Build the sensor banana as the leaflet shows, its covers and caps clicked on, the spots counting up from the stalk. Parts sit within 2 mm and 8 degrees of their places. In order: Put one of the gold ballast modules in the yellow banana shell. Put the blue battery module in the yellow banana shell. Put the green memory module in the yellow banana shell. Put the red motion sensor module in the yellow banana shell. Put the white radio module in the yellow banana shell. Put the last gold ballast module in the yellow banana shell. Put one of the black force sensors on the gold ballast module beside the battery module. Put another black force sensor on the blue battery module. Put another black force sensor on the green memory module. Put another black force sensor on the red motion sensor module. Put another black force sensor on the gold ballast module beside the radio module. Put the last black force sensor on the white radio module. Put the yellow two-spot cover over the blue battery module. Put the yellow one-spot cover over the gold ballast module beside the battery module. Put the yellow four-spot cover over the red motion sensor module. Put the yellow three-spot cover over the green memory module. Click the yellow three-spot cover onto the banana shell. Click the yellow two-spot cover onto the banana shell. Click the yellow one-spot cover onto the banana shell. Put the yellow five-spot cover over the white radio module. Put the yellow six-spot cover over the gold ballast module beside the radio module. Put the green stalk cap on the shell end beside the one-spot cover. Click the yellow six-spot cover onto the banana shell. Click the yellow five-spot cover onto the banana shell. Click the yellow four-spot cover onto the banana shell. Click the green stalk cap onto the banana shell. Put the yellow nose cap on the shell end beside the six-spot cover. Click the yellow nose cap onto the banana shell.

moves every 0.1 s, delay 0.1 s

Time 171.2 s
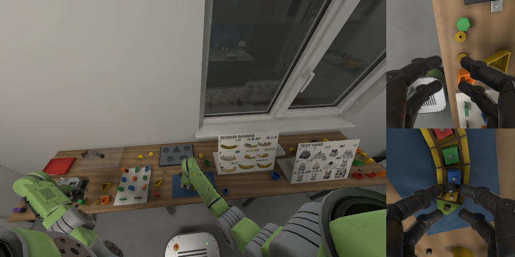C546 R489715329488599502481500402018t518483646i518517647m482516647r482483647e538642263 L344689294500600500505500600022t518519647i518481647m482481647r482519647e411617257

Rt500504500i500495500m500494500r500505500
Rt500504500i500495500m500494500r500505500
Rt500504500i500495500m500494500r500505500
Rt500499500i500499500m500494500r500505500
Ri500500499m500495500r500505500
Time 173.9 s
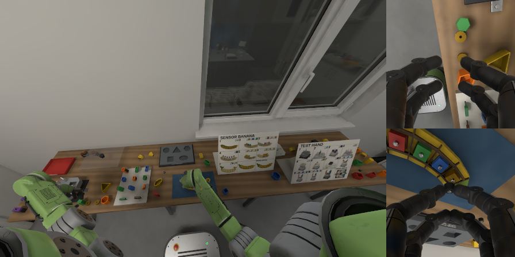C546 R489709331477589538415501447008t518487646i518511647m482505646r482493646e549645245 L344689295500600500505500600022t518519647i518481647m482481647r482519647e411617257

R501500496514514508500
R501500497513511506500
R501500498510509505500
R500500499506506503500
R501500499503503502500
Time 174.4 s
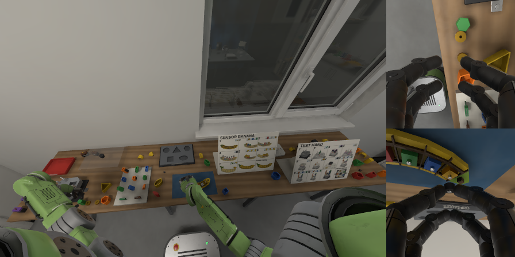C546 R489709331478577560406501465008t518487646i518511647m482505646r482493646e555645239 L344689295500600500505500600022t518519647i518481647m482481647r482519647e411617257

R501500499
hold
hold
R501502498
R501504498
R501504498
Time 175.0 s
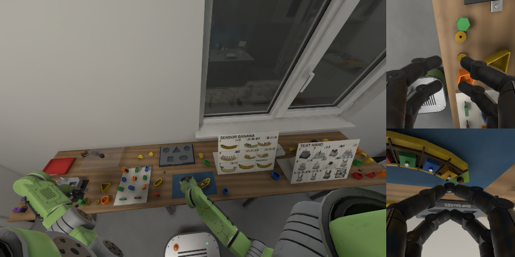C546 R489710331478576561406500465008t518487646i518511647m482505646r482493646e556646238 L344689295500600500505500600022t518519647i518481647m482481647r482519647e411617257

R501504499
R501505499
R501505499t500505498i500491497m500493497r500506497
R501503499t500502499i500497499m500498499r500502499
Rt500499500i500501500m500501500r500499500
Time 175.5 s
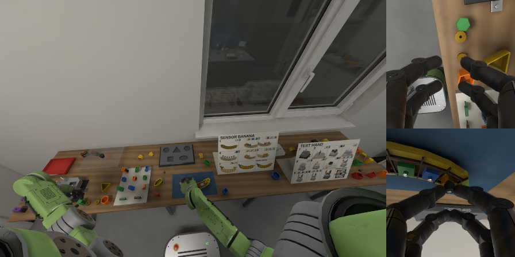C546 R489712330478576561406500465009t518487646i518511647m482505646r482493646e556646239 L344689295500600500505500600022t518519647i518481647m482481647r482519647e411617257

Rt500499500i500501500m500501500r500499500
Rt500498500i500502500m500502500r500498500
Rt500498500i500502500m500502500r500498500
Rt500495500i500505500m500507500r500493500
Rt500497500m500510500r500492500
Rt500499500
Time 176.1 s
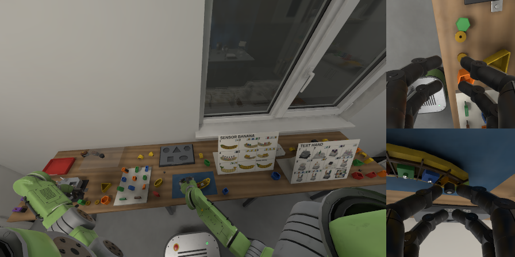C546 R489713330478576561406500465020t518481647i518517647m482512646r482486646e556646239 L344689295500600500505500600022t518519647i518481647m482481647r482519647e411617257

Rt500501500
hold
Rm500501500
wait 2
Lt500502501i500497501m500497501r500503501
Lt500516504i500484504m500484504r500516504
Lt500531504i500465504m500465504r500536504
Lt500544500i500455500m500454500r500546500
